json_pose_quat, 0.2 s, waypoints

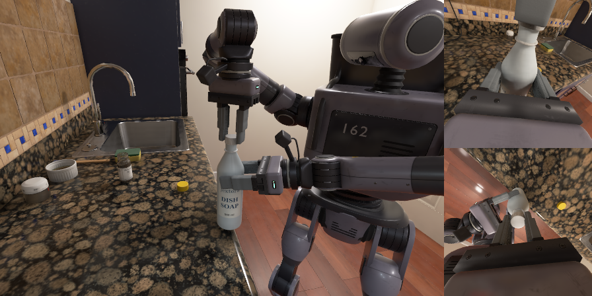R 417 -269 256, 1 0 -100, 13 -99 0, 30. L 417 -269 157, 26 -94 -22, -97 -26 -1, 62. Camera 825 -37 425, -78 -49 -39, -54 84 3
{"right": {"position": [0.417, -0.269, 0.256], "rotation": [0.002, -0.998, -0.063, -0.003], "gripper": 0.030}, "left": {"position": [0.417, -0.269, 0.157], "rotation": [0.378, 0.619, -0.476, 0.497], "gripper": 0.062}}

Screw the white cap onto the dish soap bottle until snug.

{"right": {"position": [0.417, -0.269, 0.257], "rotation": [0.002, -0.998, -0.063, -0.002], "gripper": 0.000}, "left": {"position": [0.417, -0.269, 0.158], "rotation": [0.378, 0.619, -0.475, 0.498], "gripper": 0.052}}
